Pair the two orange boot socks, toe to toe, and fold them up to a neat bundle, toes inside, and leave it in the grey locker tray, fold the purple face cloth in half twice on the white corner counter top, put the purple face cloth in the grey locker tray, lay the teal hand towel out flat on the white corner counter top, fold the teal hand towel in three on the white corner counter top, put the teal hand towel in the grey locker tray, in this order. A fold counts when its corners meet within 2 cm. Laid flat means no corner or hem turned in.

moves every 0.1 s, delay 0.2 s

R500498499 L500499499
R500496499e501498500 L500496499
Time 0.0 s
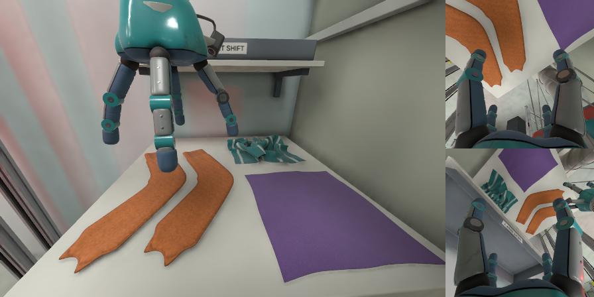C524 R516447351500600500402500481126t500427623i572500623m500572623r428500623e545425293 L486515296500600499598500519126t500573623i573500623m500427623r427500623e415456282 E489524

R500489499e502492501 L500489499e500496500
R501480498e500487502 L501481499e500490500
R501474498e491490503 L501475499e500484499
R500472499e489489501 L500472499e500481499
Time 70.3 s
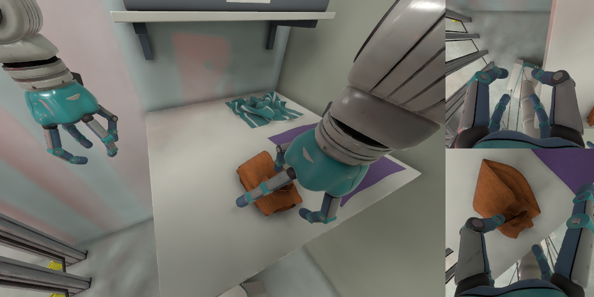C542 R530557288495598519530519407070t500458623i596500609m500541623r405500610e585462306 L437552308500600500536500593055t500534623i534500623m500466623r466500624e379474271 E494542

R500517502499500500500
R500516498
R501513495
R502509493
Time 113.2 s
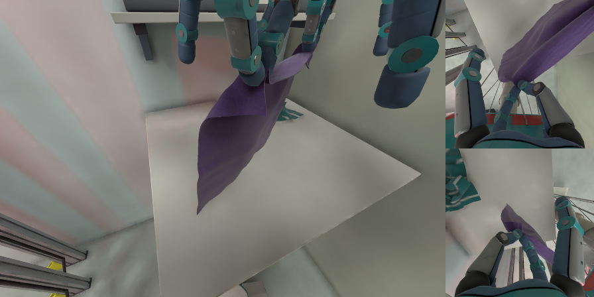C542 R530507312500600500440500420000t500497624i576500622m500506623r425500622e598434295 L507508281500600500559500580000t500505623i575500622m500493623r424500622e436453292 E494542

hold
hold
hold
hold
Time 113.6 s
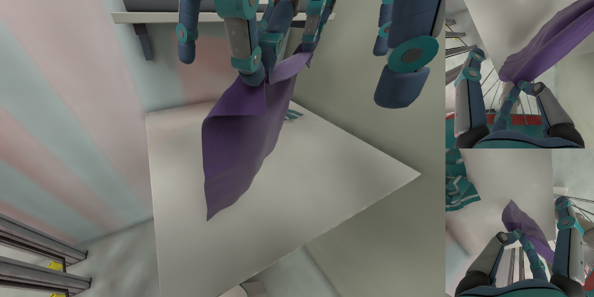C542 R530507312500600500440500420000t500497624i576500622m500506623r425500622e598434295 L507508281500600500559500580000t500505623i575500622m500493623r424500622e436453292 E494542

hold
hold
hold
hold
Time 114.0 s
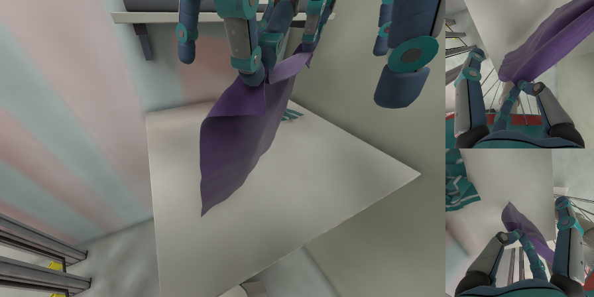C542 R530507312500600500440500420000t500497624i576500622m500506623r425500622e598434295 L507508281500600500559500580000t500505623i575500622m500493623r424500622e436453292 E494542

hold
hold
hold
hold
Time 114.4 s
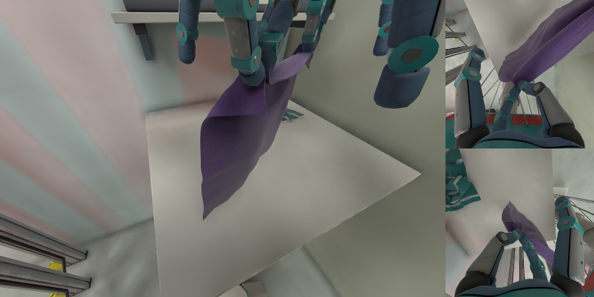C542 R530507312500600500440500420000t500497624i576500622m500506623r425500622e598434295 L507508281500600500559500580000t500505623i575500622m500493623r424500622e436453292 E494542

hold
hold
hold
hold
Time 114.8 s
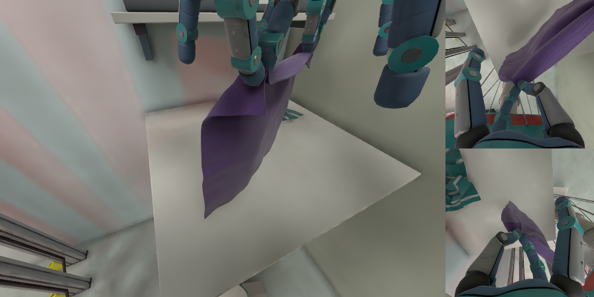C542 R530507312500600500440500420000t500497624i576500622m500506623r425500622e598434295 L507508281500600500559500580000t500505623i575500622m500493623r424500622e436453292 E494542

hold
hold
hold
hold
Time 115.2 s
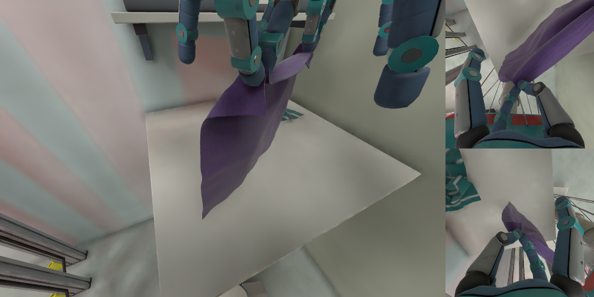C542 R530507312500600500440500420000t500497624i576500622m500506623r425500622e598434295 L507508281500600500559500580000t500505623i575500622m500493623r424500622e436453292 E494542

hold
hold
hold
hold
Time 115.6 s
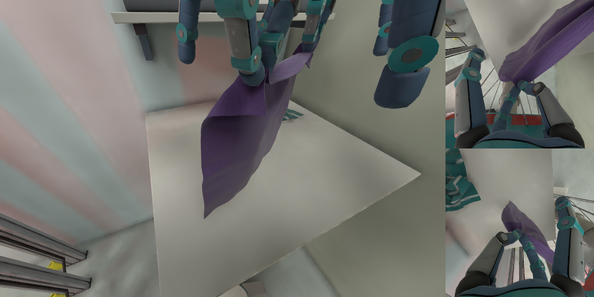C542 R530507312500600500440500420000t500497624i576500622m500506623r425500622e598434295 L507508281500600500559500580000t500505623i575500622m500493623r424500622e436453292 E494542

hold
hold
hold
hold
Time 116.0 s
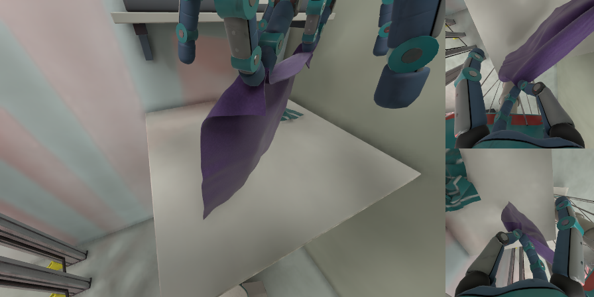C542 R530507312500600500440500420000t500497624i576500622m500506623r425500622e598434295 L507508281500600500559500580000t500505623i575500622m500493623r424500622e436453292 E494542

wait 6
R503508498 L502509497
R504519497 L503519497
R498525501501500501500 L497525501501500501500
R489526508502500502500 L489526507502500502500
R481526513502500503500 L481526512502500503500
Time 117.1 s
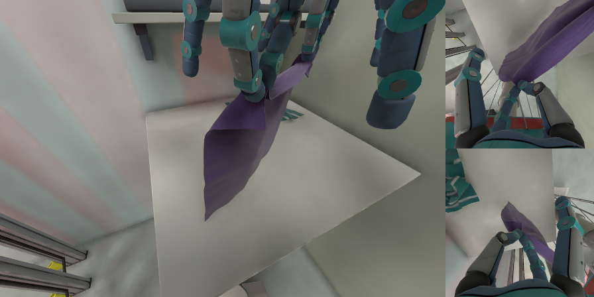C542 R531511311500600500440500420000t500497624i576500622m500506623r425500622e599436296 L508512280500600500559500580000t500505623i575500622m500493623r424500622e437455292 E494542

R478526515502500503500 L478525515502500503500
R478525516503500503500e479516511 L478525516502500503500
R478524516503500503500e479516510 L478525516503500503500
R478524515503500504500e480518509 L477525516503500504500
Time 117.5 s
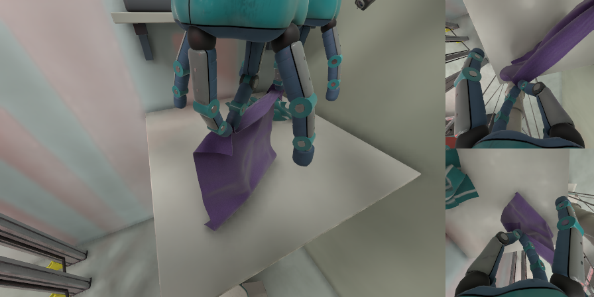C542 R524523316496600502440500420000t500497624i576500622m500506623r425500622e592444301 L501523285496600503559500580000t500505623i575500622m500493623r424500622e432460293 E494542

R478525515503500504500 L477524516503500504500
R479525515503500503500 L478525516502500503500
R478524516503500503500 L478524516502500503500
R478525516503500503500 L477525515503500503500
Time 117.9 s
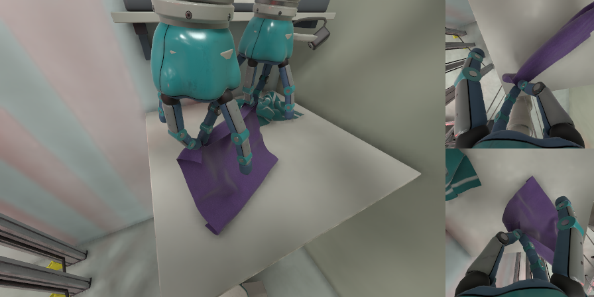C542 R514534324492599506440500420000t500497624i576500622m500506623r425500622e583451305 L491535293491599507559500580000t500505623i575500622m500493623r424500622e426465293 E494542

R480523514502500503500 L479523514503500503500
R487513508502500502500 L487514508
R495503503
L500498499
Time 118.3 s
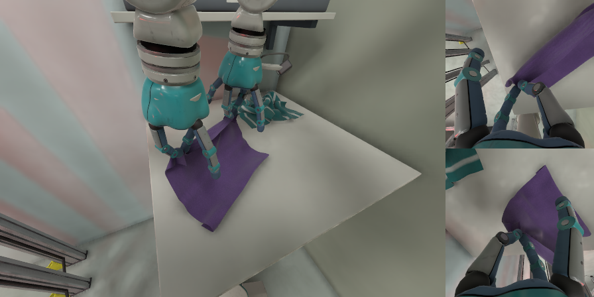C542 R505545331488599509440500420000t500497624i576500622m500506623r425500622e574461307 L482546300487599510560500580000t500505623i575500622m500493623r424500622e420470292 E494542

hold
hold
L500499499
hold
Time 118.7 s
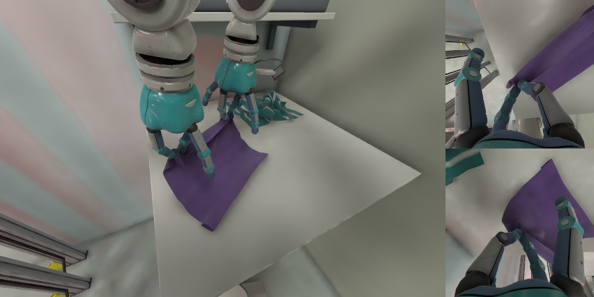C542 R504547332487599510440500420000t500497624i576500622m500506623r425500622e573462307 L480547301487599510560500580000t500505623i575500622m500493623r424500622e419471292 E494542

R502497498 L502497497
R513486492499500499500 L513487491499500499500
R526473484497500497500 L526474484497500497500
R532466479497500496500 L533467479497500495500
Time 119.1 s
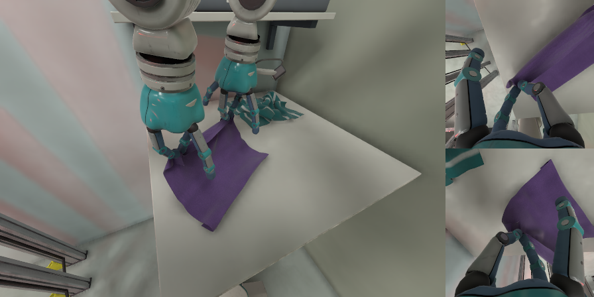C542 R504546331487599510440500420000t500497624i576500622m500506623r425500622e574462307 L481546300487599510559500580000t500505623i575500622m500493623r424500622e420470292 E494542

R533466478496500495500 L533466478497500495500
R532466479496500495500 L532466479496500495500
R533466480496500495500 L533466479496500495500
R533466479496500495500 L533466480497500496500
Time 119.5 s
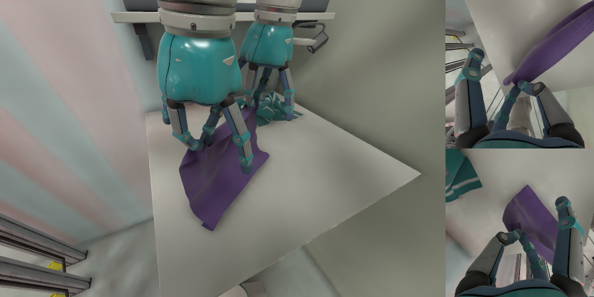C542 R518533323493600505440500420000t500497624i576500622m500506623r425500622e585451305 L495533292493600506560499580000t500505623i575500622m500493623r424500622e427466293 E494542

R530466479496500495500e524475484 L531466480497499496500
R523469483 L524470483
R517475488 L516476488499500499500
R513478491 L512479491
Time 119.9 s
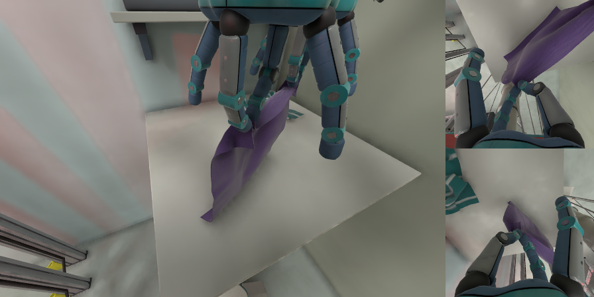C542 R531519315499600501440500420000t500497624i576500622m500506623r425500622e597441298 L508519283500600501559500581000t500505623i575500622m500493623r424500622e436460293 E494542

R511479492 L511479491
R507485494 L507486493
L503494497
hold
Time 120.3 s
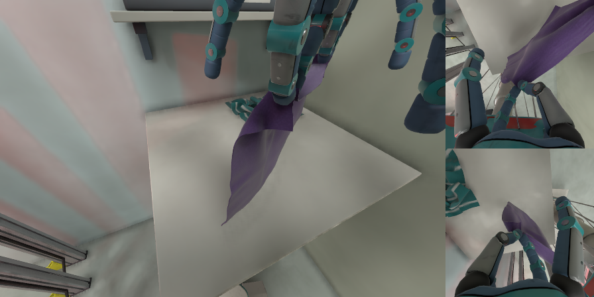C542 R537510311500600500440500420000t500497624i576500622m500506623r425500622e604435293 L514510280500600500559500581000t500505623i575500622m500493623r424500622e442455292 E494542

hold
hold
hold
hold
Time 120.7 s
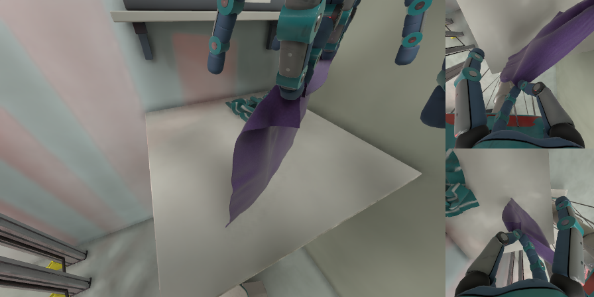C542 R537509311500600500440500420000t500497624i576500622m500506623r425500622e604435292 L514510279500600500559500581000t500505623i575500622m500493623r424500622e443454292 E494542

hold
hold
hold
hold
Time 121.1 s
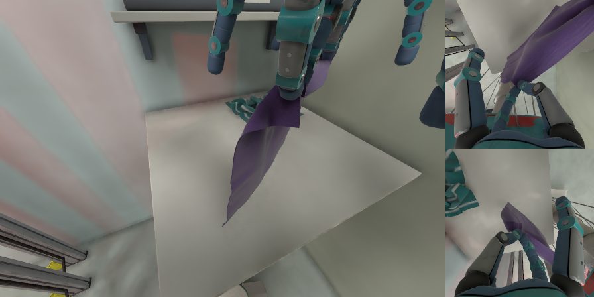C542 R537509311500600500440500420000t500497624i576500622m500506623r425500622e604435292 L514510280500600500559500581000t500505623i575500622m500493623r424500622e443454292 E494542

hold
hold
hold
hold
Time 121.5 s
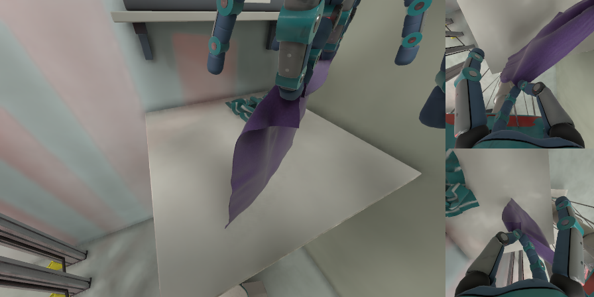C542 R537509311500600500440500420000t500497624i576500622m500506623r425500622e604435292 L514510280500600500559500581000t500505623i575500622m500493623r424500622e443454292 E494542

hold
hold
hold
hold
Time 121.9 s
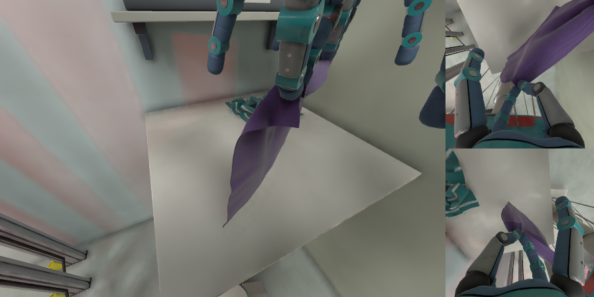C542 R537509311500600500440500420000t500497624i576500622m500506623r425500622e604435292 L514510280500600500559500581000t500505623i575500622m500493623r424500622e443454292 E494542

hold
hold
hold
hold
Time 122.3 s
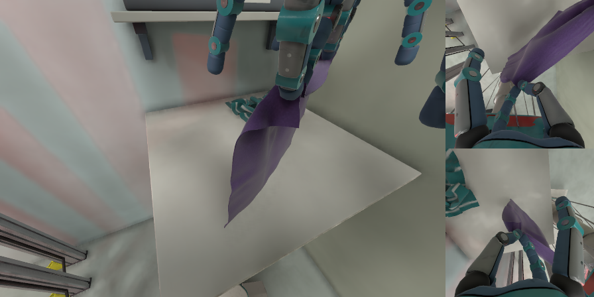C542 R537509311500600500440500420000t500497624i576500622m500506623r425500622e604435292 L514510280500600500559500581000t500505623i575500622m500493623r424500622e443454292 E494542

hold
hold
hold
hold
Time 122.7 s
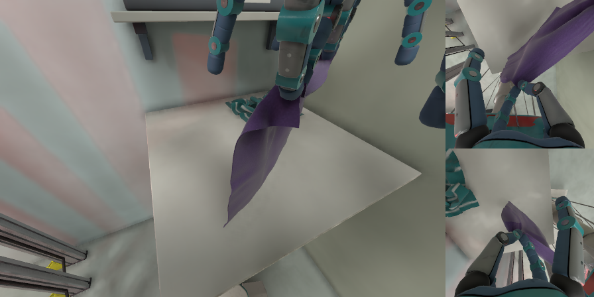C542 R537509311500600500440500420000t500497624i576500622m500506623r425500622e604435292 L514510280500600500559500581000t500505623i575500622m500493623r424500622e443454292 E494542

hold
hold
hold
R486509509 L486509509
R473519519 L472519519
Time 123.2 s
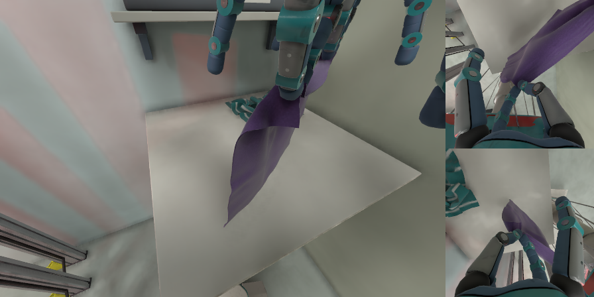C542 R537509311500600500440500420000t500497624i576500622m500506623r425500622e604435292 L514510280500600500559500581000t500505623i575500622m500493623r424500622e443454292 E494542

R465522525 L464522526
R465520525 L465520525
R470521521 L470520521
R474521519502500502500 L473521519501500502500
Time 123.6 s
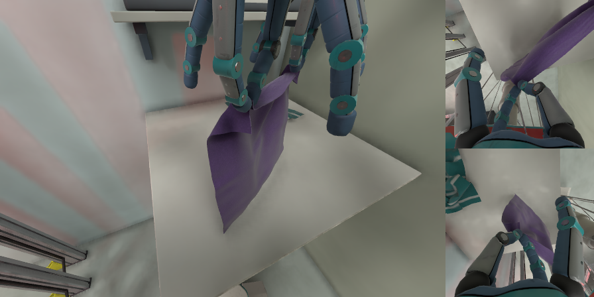C543 R528516317500600500440500420000t500497624i576500622m500506623r425500622e594439299 L505516287500600500559500581000t500505623i575500622m500493623r424500622e433458293 E494542

R477523517503500503500 L476523517502500503500
R480524515503500504500 L480524515503500504500
R482524513503500504500 L481525512504500505500
R482524512504500504500 L482524512504500504500
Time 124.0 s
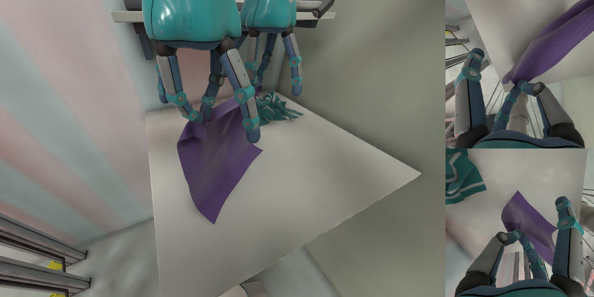C542 R516526327498600501440500420000t500497624i576500622m500506623r425500622e582448304 L492526296498600501559500581000t500505623i575500622m500494622r424500622e422464292 E494542

R482524512504500505500 L481524513503500504500t500473478
R482525513504500505500 L481524513503500504500
R482525513504500504500 L482524513504500505500
R483522512503500504500 L483523511503500504500
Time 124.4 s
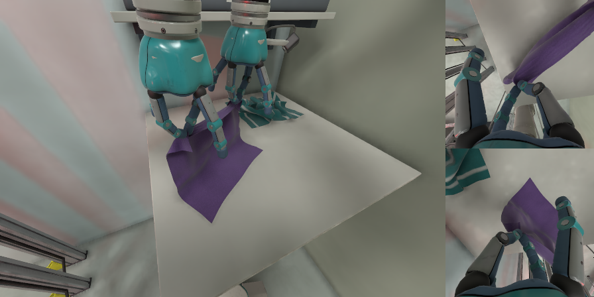C542 R507537332492600506440500420000t500497624i576500622m500506623r425500622e575456307 L484537302492599506559500581000t500504623i575500622m500494622r424500622e418468292 E494542

R490513507502500503500 L489513506502500502500
R497504502 L496504502
hold
hold
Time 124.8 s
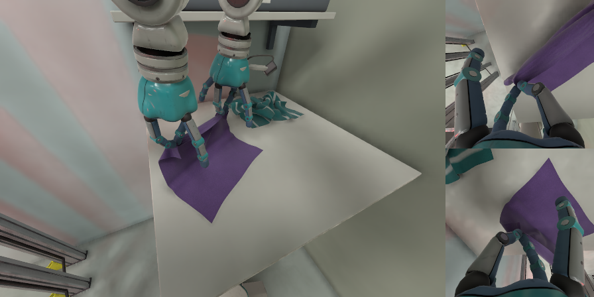C542 R501546337487599509440499420000t500497624i576500622m500506623r425500622e570464307 L477547306487599510559500581000t500504623i575500622m500494622r424500622e416472291 E494542

hold
hold
hold
hold
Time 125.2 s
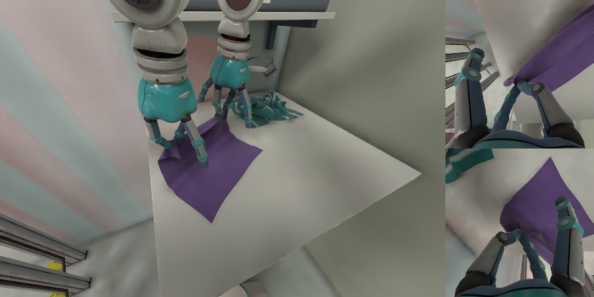C542 R501547338486599510440500420000t500497624i576500622m500506623r425500622e570464307 L477547307486599510559500581000t500504623i575500622m500494622r424500622e416472291 E494542

hold
hold
Lt500476480
hold
hold
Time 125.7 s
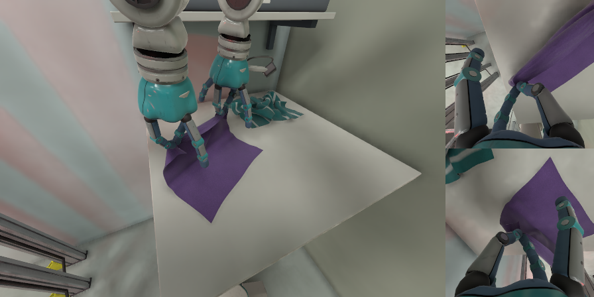C542 R501546338486599510440500420000t500497624i576500622m500506623r425500622e570464307 L478547306487599511559499580000t500502622i575500622m500493623r425500622e416472291 E494542

hold
hold
hold
hold
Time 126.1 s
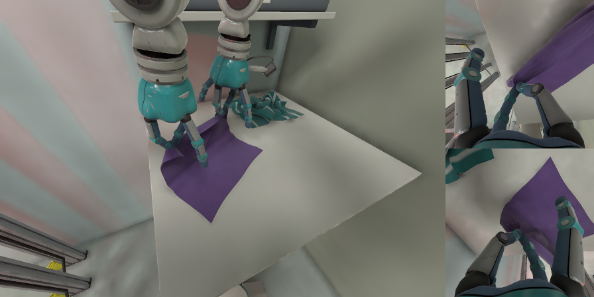C542 R501546338486599510440500420000t500497624i576500622m500506623r425500622e570464307 L477547307486599510559500581000t500501622i575500622m500493623r425500622e416472291 E494542

R508503492499499498500 L510504490499499499500
R517509484498498496500e508498500 L520509482498498497500
R522513481497497496500e510498500 L525512479497498496500
R521513482497497496500e509501500 L524514480497498495500
R521516482496499495500 L522517481496498494500
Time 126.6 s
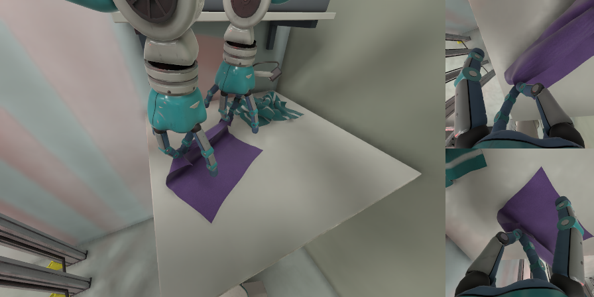C542 R505550333490599508442500419000t500497624i576500622m500506623r425500622e571464307 L483550302489599508558500582000t500501622i575500622m500493623r425500622e419475292 E494542

R521518483496500494500 L521518483496499494500
R520519485496500494500 L520519485497500495500e512516498
R519520487497500495500 L518520487497501496500e511516497
R515519489 L514519489498501497500e511515497
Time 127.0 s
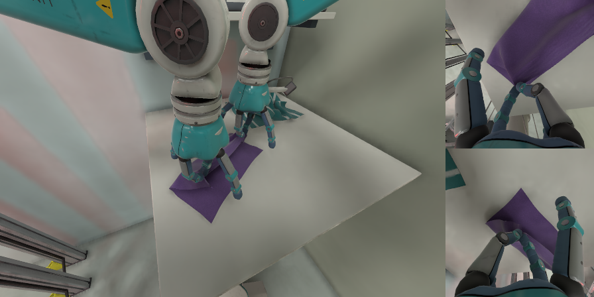C542 R514557326497600502443500418000t500497624i576500622m500506623r425500622e575465307 L492557294497600502556500583000t500501622i575500622m500493623r425500622e424482291 E494542

R511517491499501499500 L510516492
R506509495 L506509495
R502502498
hold
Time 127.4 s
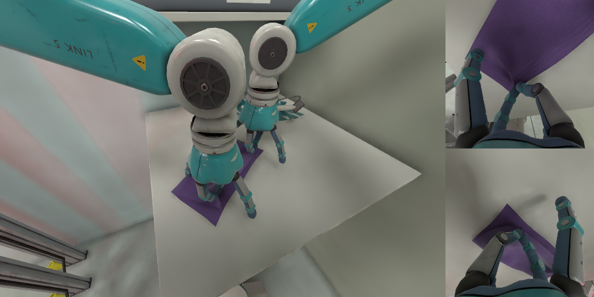C542 R520565322501600499443500418000t500497624i576500622m500506623r425500622e577469307 L498566290500600500557500582000t500501622i575500622m500493623r425500622e429488290 E494542

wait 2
R499501498 L502502501
R497505496 L504505503
R496506494 L505506504
R496505493 L504506504
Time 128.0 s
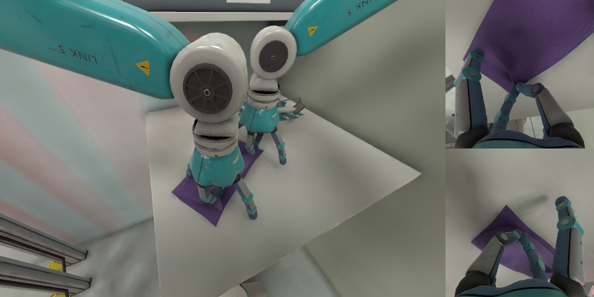C542 R520566322501600499443500418000t500497624i576500622m500506623r425500622e577470307 L498566291500600500557500582000t500501622i575500622m500493623r425500622e430489290 E494542

R497506493 L504506503
R498507494 L504506502
R499504497 L502504502
hold
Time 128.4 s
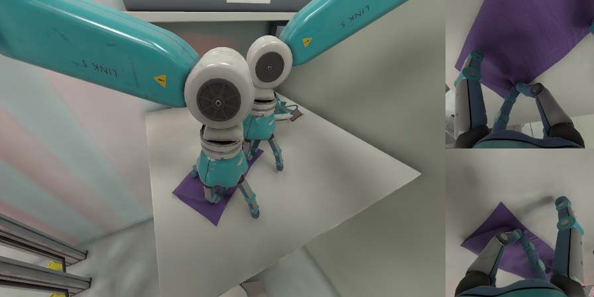C542 R519569319501600499443500418000t500497624i576500622m500506623r425500622e576472307 L500570292500600500557500582000t500501622i575500622m500493623r425500622e433491289 E494542

hold
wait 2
R500500499 L500500499
R500501499 L500501499
hold
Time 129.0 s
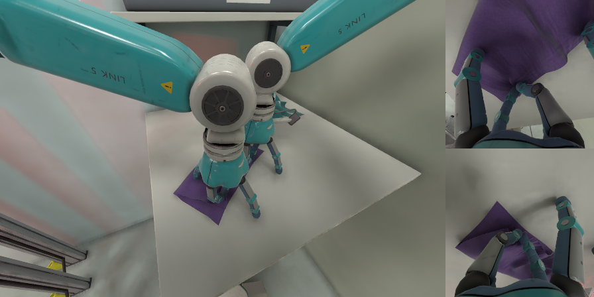C542 R519571319501600499443500418000t500497624i576500622m500506623r425500622e575473307 L501571293500600500557500582000t500501622i575500622m500493623r425500622e433492289 E494542

hold
hold
hold
hold
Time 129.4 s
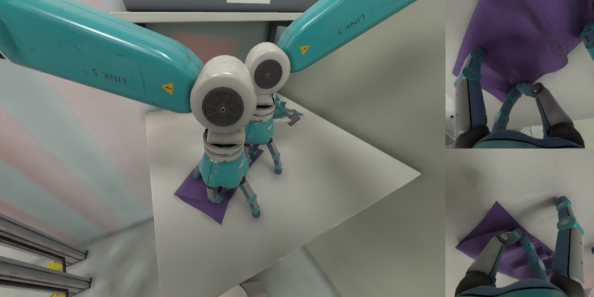C542 R518571319501600499443500418000t500497624i576500622m500506623r425500622e575473307 L501571293500600500557500582000t500502622i575500622m500493623r425500622e433492289 E494542

hold
R501500500t500524481i502500499m500468472r497500499 Lt500480483i503500499m500531473r498500499
R502500501t500508492i511500494m500484488r490500495 L500500498t500493493i511500494m500516488r489500494
R503500502t500491498i514500492m500505498r485500491 L500499496t500508500i513500493m500498498r486500492
R503499503t500487499i517500488m500512500 L500499495t500512501i515500491m500492500r483500488
R504498504t500486500i511500492m500514501r489500492 L500499495t500513502i512500491m500491501r489500492
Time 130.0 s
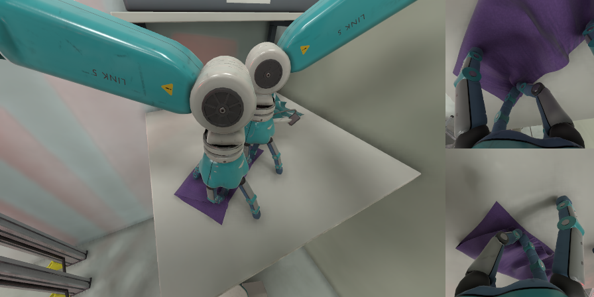C542 R519571319501600499443500418000t500496624i578500621m500506623r421500620e575474307 L501571293500600500557500582000t500502622i579500620m500493623r422500621e433492289 E494542

R505498505t500491501i508500494m500510502r492500494 L499499494t500508502i508500493r492500494
R505499505t500497501m500504501 L499499493t500502500m500497501
R505499505 L499499493
R505498505t500505498i499500501m500494497r501500500 L499499494t500499500
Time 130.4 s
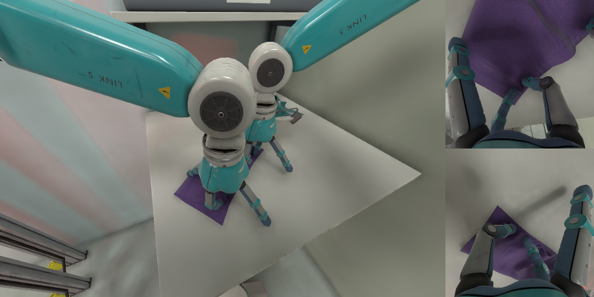C542 R520571321501600499443500418023t500481623i595500610m500518622r407500611e576474307 L501571291500600500557500582016t500515623i594500610m500486623r405500610e433492289 E494542

R506498505t500508496i497500503m500488494r504500504 L500499494
R506499506t500509496i494500505m500487494r505500504 L500499493t500498499m500503499
R505499505t500505498i493500505m500492497r505500504 L500499493t500494497i499500502m500508496r503500502
R503499503t500494503i503500497m500509505r496500497 Li496500503r505500505
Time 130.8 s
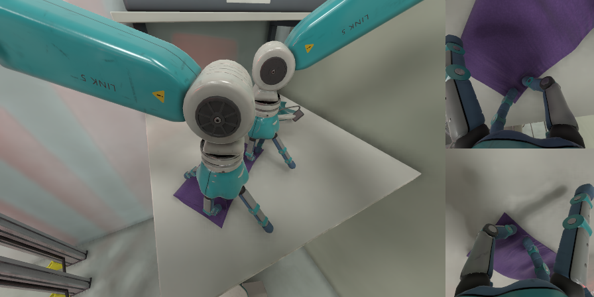C542 R523571324500600499443500418015t500485621i595500610m500513620r406500610e578474307 L500571288500600500557500582016t500515623i596500608m500486623r404500609e433493289 E494542

Rt500492504m500512506 Lt500497499i495500504m500504498r505500504
Rm500510504 Lt500504502i501500499m500494503r497500498
Li503500498
Lt500504502
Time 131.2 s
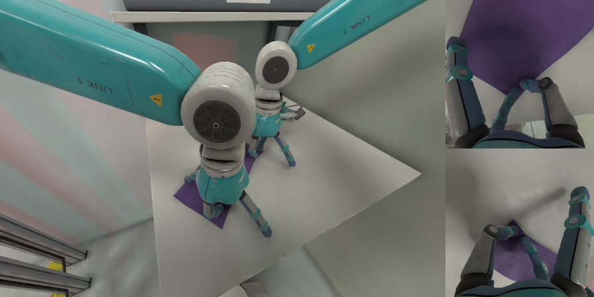C542 R524571325500600499443500418016t500485622i593500611m500514622r405500610e579474307 L500572287500600500557500582004t500510620i593500611m500492619r408500612e432493289 E494542

Rm500501501
hold
Lm500498501
R499498499 Lt500502501
R496494498 Lm500498501
R493490497
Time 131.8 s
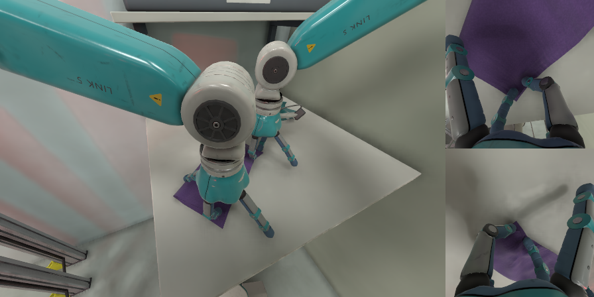C542 R524571325500600499443500418022t500482623i596500609m500517623r404500609e579474307 L500571287500600500557500582014t500514623i596500609m500486623r404500609e432493289 E494542

R490493497 Lm500498501
R488499497 L500500499
R491505497 L500501499
R496508498 L500501499
